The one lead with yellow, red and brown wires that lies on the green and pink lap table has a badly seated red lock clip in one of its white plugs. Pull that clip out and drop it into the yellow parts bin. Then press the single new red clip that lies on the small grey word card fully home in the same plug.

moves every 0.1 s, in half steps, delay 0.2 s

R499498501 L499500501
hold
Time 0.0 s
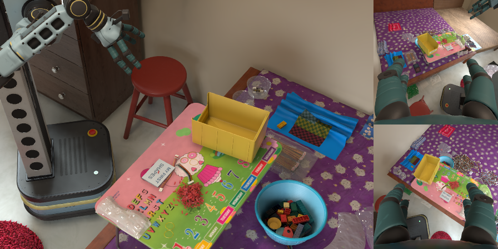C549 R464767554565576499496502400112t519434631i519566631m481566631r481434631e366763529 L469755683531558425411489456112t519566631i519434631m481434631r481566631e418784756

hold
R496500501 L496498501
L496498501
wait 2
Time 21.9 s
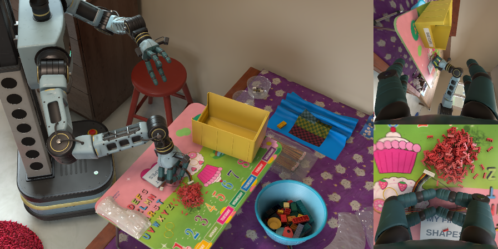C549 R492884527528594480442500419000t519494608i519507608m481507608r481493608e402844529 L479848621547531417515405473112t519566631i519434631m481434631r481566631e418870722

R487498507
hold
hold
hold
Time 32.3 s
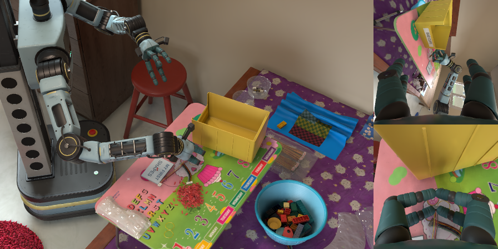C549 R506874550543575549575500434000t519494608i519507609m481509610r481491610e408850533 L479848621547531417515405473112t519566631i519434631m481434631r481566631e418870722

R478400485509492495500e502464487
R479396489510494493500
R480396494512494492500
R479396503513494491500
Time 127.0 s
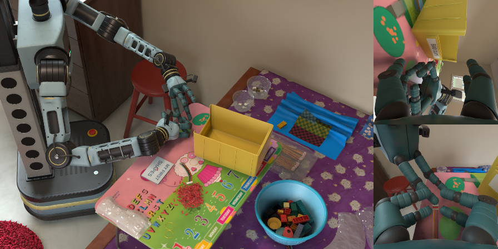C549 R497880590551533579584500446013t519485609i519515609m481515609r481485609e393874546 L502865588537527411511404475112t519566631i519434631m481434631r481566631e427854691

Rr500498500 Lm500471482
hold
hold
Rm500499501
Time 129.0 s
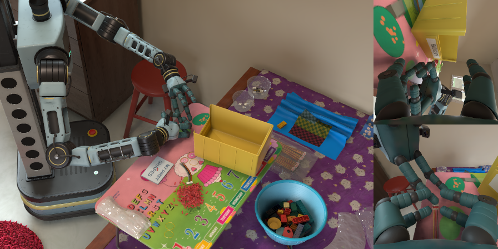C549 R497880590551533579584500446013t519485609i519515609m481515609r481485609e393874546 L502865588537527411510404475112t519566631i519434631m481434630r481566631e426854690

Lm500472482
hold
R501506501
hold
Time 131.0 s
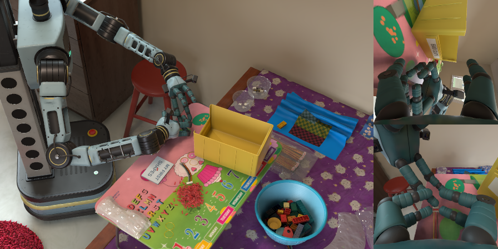C549 R497879591551533579584500446006t519489609i519511609m481512609r481488609e394874546 L502865588537527411511404475112t519566631i519434631m481434630r481566631e427854690

Rt500505500i500495500m500495500r500505500
Rt500502500i500498500m500497500r500503500
R501500501t500501498i500498498m500498497r500503497 Lm500472482
Rm500498497
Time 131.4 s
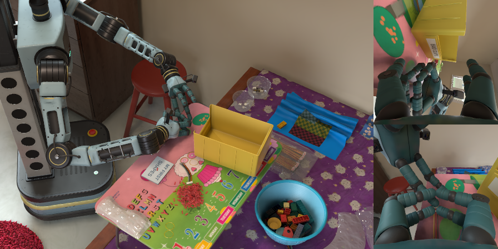C549 R497879591551533579584500446000t519494610i519507609m481508610r481491610e394874546 L502865588537527411510404475112t519566631i519434631m481434630r481566631e427854691

Rt500502498i500497498m500496497r500504497
hold
hold
hold
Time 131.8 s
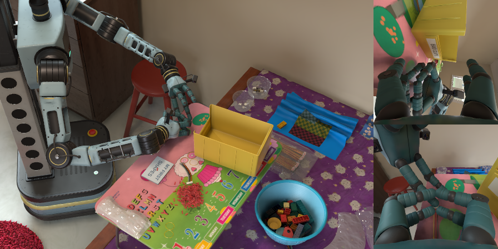C549 R497879591551533579584500446000t519494609i519507609m481508609r481491610e394874546 L502865588537527411510404475112t519566631i519434631m481434631r481566631e427854691

R501502501 Lm500472483
R501504501
hold
R501506501
hold
Rt500501499i500498498
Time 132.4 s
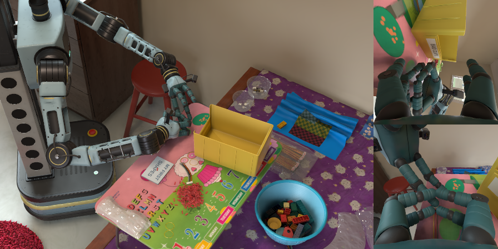C549 R497879591551533579584500446000t519494609i519507609m481508609r481491610e394874546 L501865589537527411510404475112t519566631i519434631m481434632r481566631e427854691

hold
hold
R501504501
R501502501
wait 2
Rt500501499i500499499
Lm500473481
Lm500473480
hold
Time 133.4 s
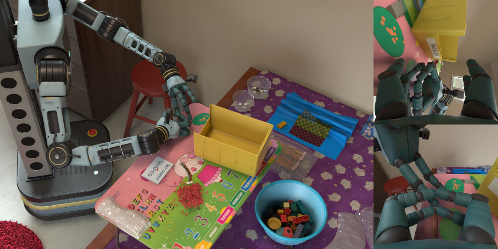C549 R497879591551533579584500446000t519494609i519507609m481508609r481491610e394874546 L502865589537527411510404475112t519566631i519434631m481434632r481566631e427854690

Lm500472481
hold
hold
Lm500472484
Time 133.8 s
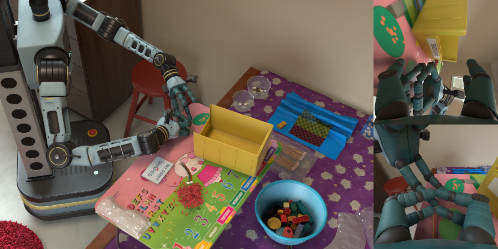C549 R497879591551533579584500446000t519494608i519507609m481508609r481491610e394874546 L502865588537526411510404476112t519566631i519434631m481434629r481566631e426854690

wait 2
Lm500472484
Lm500472484
Lm500473484
Lm500474485
hold
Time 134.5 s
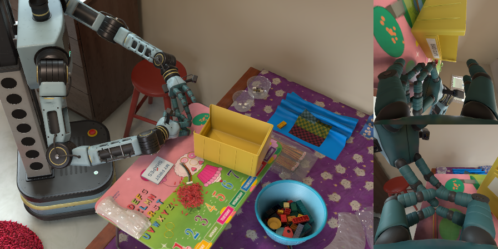C549 R497879591551533579584500446000t519494608i519507609m481508609r481491610e394874546 L502865588537527411510404475112t519566631i519434631m481434631r481566631e426854690

hold
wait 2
R500502503
hold
hold
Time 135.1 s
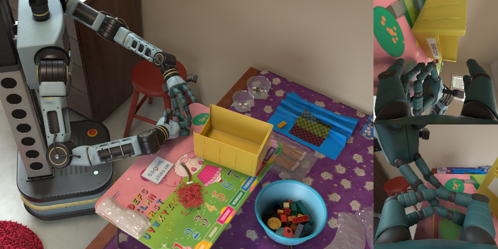C549 R497879591551533579584500446000t519494608i519507609m481508609r481491610e394874546 L502865589537527411511404475112t519566631i519434631m481434632r481566631e427854691

Lm500473482
hold
hold
hold
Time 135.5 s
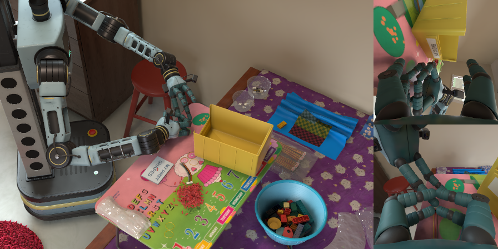C549 R497879591551533579584500446000t519494608i519507609m481508609r481491609e394874546 L502865589537527411511404475112t519566631i519434631m481434632r481566631e427854691

R500494503
R500488503
R500486503
hold
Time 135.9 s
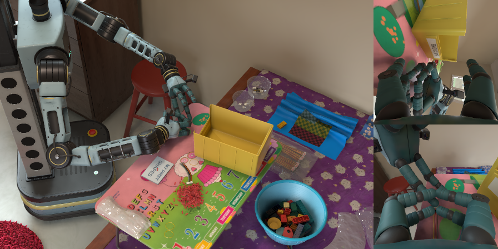C549 R497879591551533579584500446000t519494608i519507609m481508610r481491609e394874546 L502865588537527411511404475112t519566631i519434631m481434631r481566631e427854691

Rm500498499
hold
R500500500
hold
Lm500472483
Rt500499499i500500499m500499499r500501499
R499500499t500495500i500503500m500503500r500498500
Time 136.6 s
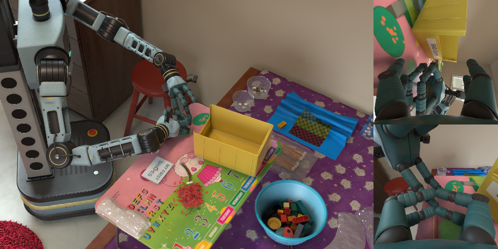C549 R497877591551533579584500446000t519494608i519507609m481506608r481493608e394874546 L502865588537527411511404475112t519566631i519434631m481434631r481566631e427854691

R497502497t500491501i500508501m500507501r500494501
Rt500492501i500508501m500508501r500493501 Lm500473481
hold
Lm500473481
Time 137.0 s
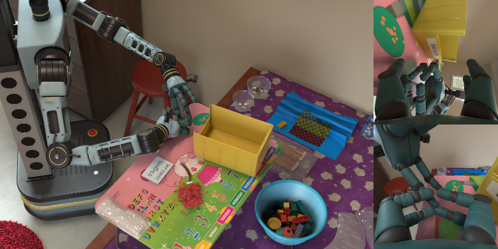C549 R497877591551533579584500446010t519486609i519513609m481511609r481489609e394874546 L502865589537527411511404475112t519566631i519434631m481434632r481566631e427854691

hold
hold
R501502501t500501500i500499500
R500504503 Lm500472482
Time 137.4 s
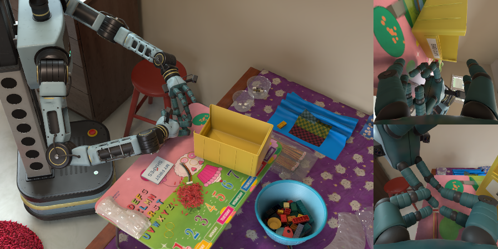C549 R497877590551533579584500446015t519485609i519515609m481515609r481486609e394874546 L502865588537527411511404475112t519566631i519434631m481435630r481566631e427854691

R500506503 Lm500472483
R499508501
hold
hold
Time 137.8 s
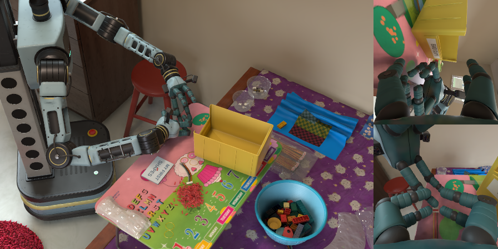C549 R497878591551533579584500446013t519485609i519515609m481515609r481486609e394874546 L502865588537527411511404475112t519566631i519434631m481434630r481566631e426854691

hold
Lm500472484
hold
Rt500505500i500495500m500495500r500505500
hold
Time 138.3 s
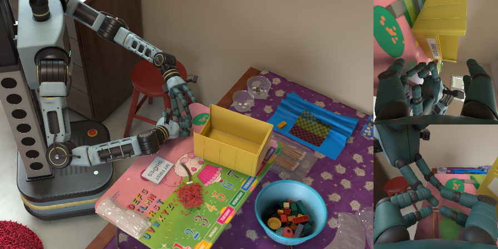C549 R497879591551533579584500446013t519486609i519514609m481515609r481486609e394874546 L502865588537527411510404475112t519566631i519434631m481434630r481566631e426854691

Rt500505500i500495500m500495500r500505500
Rt500505500i500495500m500495500r500505500
Rt500505500i500495500m500495500r500505500
Rt500505500i500495500m500495500r500505500
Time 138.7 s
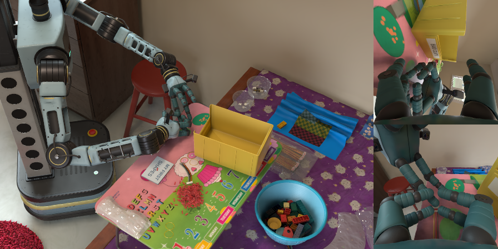C549 R497879591551533579584500446003t519491609i519510609m481510609r481490610e394874546 L502865589537527411511404475112t519566631i519434631m481434632r481566631e427854691

Rt500502498i500496497m500495496r500506496
Rt500503496i500494494m500493493r500508493
Rt500499498i500499497m500497496r500503496
Rm500497497r500503497
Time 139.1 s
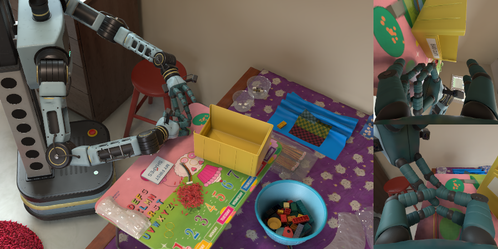C549 R497879591551533579584500446000t519494609i519507610m481508611r481492611e394874546 L502865588537527411511404475112t519566631i519434631m481434632r481566631e427854691

hold
hold
Lm500472481
hold
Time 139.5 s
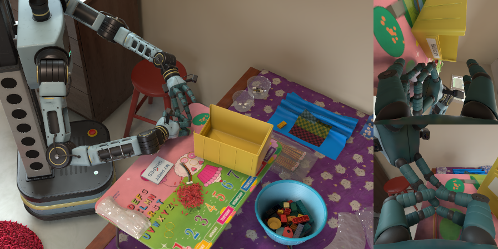C549 R497879591551533579584500446000t519493608i519507608m481509610r481491610e394874546 L502865589537527411511404475112t519566631i519434631m481434632r481566631e427854691

hold
L499512501m500472481
hold
hold
hold
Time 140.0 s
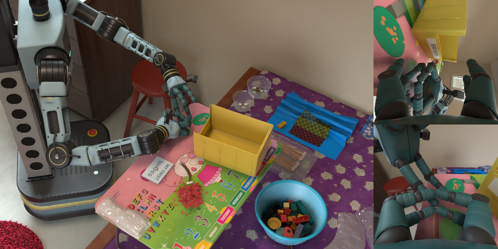C549 R497879591551533579584500446000t519493608i519507608m481508609r481491610e394874546 L502865588537527411511404475112t519566631i519434631m481434630r481566631e427854690

hold
hold
Lm500472483
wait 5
Lm500472484
R500498500 Lm500473485
Lm500474486
hold
hold
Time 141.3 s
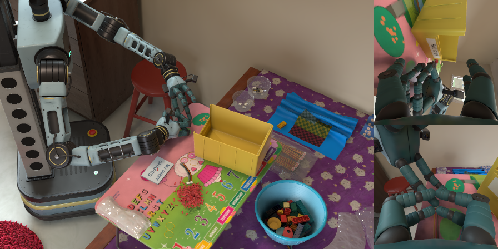C549 R497879591551533579584500446000t519493608i519507608m481508609r481491610e394874546 L502865589537527411511404475112t519566631i519434631m481434632r481566631e427854691

hold
R500498500 Lm500474483
hold
Lm500474483
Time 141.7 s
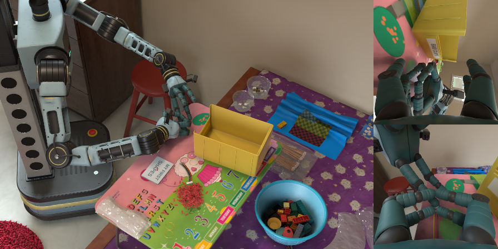C549 R497878591551533579584500446000t519493608i519507608m481508609r481491610e394874546 L502865589536527411511404475112t519566631i519434631m481435632r481566631e427854691

Lm500473482
hold
hold
hold
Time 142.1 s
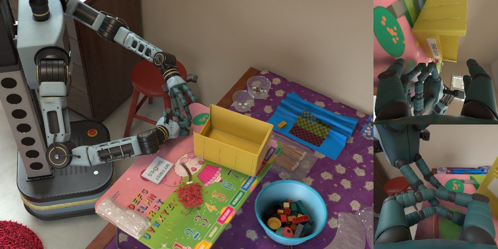C549 R497878591551533579584500446000t519493608i519507608m481508609r481491610e394874546 L502865589536527411511404475112t519566631i519434631m481435632r481566631e427854691

Lm500473483
Rt500501500
R501498501
Lm500473483
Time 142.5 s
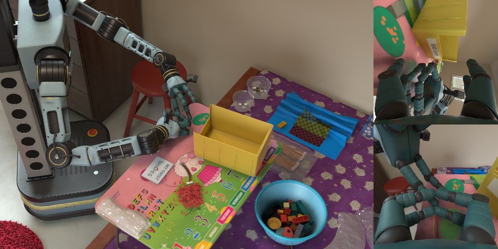C549 R497878591551533579584500446000t519493608i519507608m481506608r481492609e394874546 L502865588537527411511404475112t519566631i519434631m481435631r481566631e427854691

hold
hold
Lm500472483
hold
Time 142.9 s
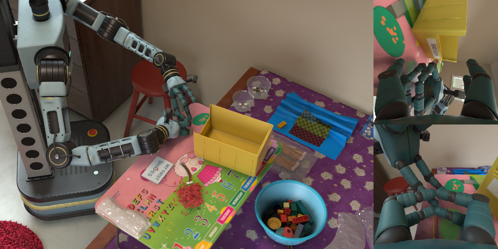C549 R497878591551533579584500446000t519493608i519507608m481506608r481493609e394874546 L502865588537527411511404475112t519566631i519434631m481434630r481566631e427854691

hold
R497496497
R495492494
R491492487501500499500
R485494481503500497500
R482496478504500496500
R482496478506500497500r500502499
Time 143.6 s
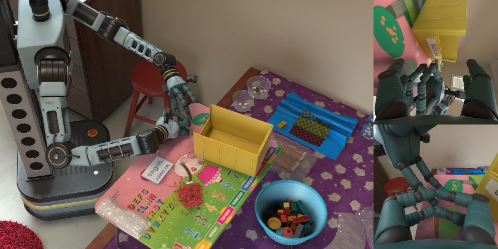C549 R496877589552532579584500446000t519493608i519507608m481506608r481493609e392874546 L502865588537527411511404475112t519566631i519434631m481434630r481566631e427854691

R489498485 Lm500473484
hold
Lm500474485
hold
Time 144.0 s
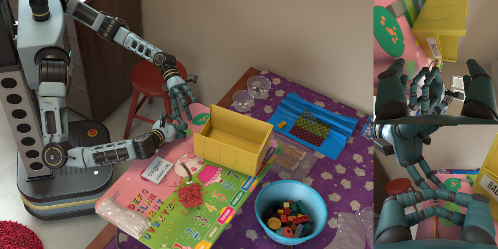C549 R494876586552529580584500445000t519493608i519507608m481506608r481493609e390875546 L502865588537527411511404475112t519566631i519434631m481434631r481566631e427854691

hold
Rm500494502r500506502
hold
Rr500506502 Lm500473483
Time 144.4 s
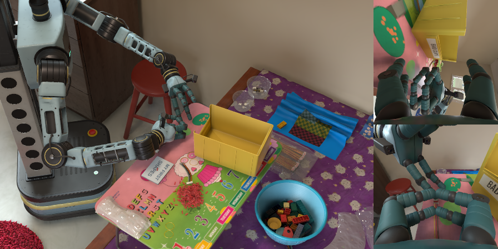C549 R494876586552529580584500446000t519493608i519507608m481506608r481493609e390875546 L502865589537527411511404475112t519566631i519434631m481434632r481566631e427854691

Rm500495502r500505502
Rm500496502r500504502 Lm500473482
Rm500497503r500503503 Lm500473482
Rm500498503r500502503 Lm500473482
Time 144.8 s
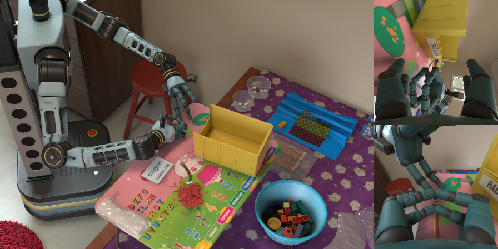C549 R494876586552529580584500446000t519493608i519507608m481506615r481494616e390875546 L502865589537527411511404475112t519566631i519434631m481434632r481566631e427854691

Rm500499503r500501503 Lm500473482
Rm500500503r500500503 Lm500473481
Rm500501504r500499504
Rm500502504r500498504
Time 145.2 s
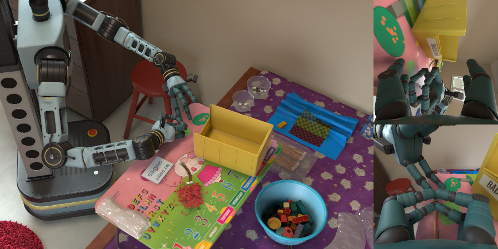C549 R494876586552529580584500446000t519493608i519507608m481506619r481493620e390875546 L502865589537527411511404475112t519566631i519434631m481434632r481566631e427854691

Rm500502504r500497504
Rm500503504r500496504
Rm500504504r500496504 Lm500472483
Rm500504504r500496504
Rm500505504r500495504
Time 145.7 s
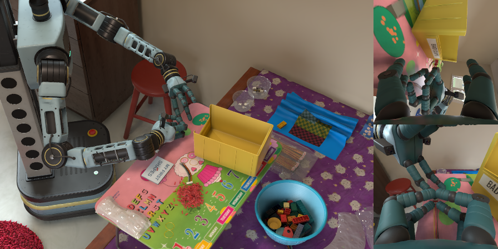C549 R494877585552529580584500446000t519493608i519507608m481509624r481490625e390875546 L502865588537527411511404475112t519566631i519434631m481435630r481566631e427854691

Rm500505503r500495503 Lm500472484
Rm500505503
hold
R501502504m500503502
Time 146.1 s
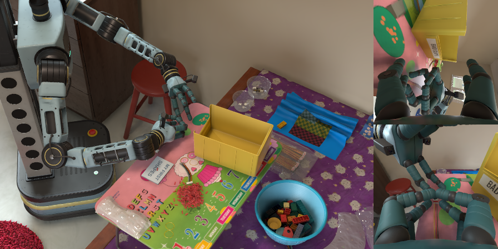C549 R494876585552529580584500446000t519493608i519507608m481515629r481484630e390875546 L502865588537527411511404475112t519566631i519434631m481434630r481566631e426854691

R505506509501500499500
R507508510
R507508510501500499500
R504504507501500499500
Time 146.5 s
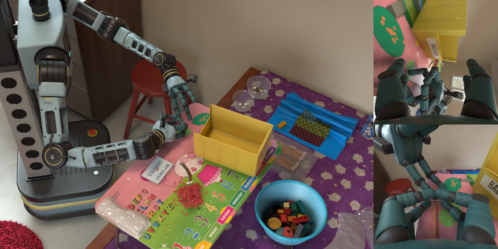C549 R494877586552528580584500446000t519493608i519507608m481518631r481483631e390875547 L502865588537527411511404475112t519566631i519434631m481434631r481566631e427854691

R503502506
hold
hold
hold
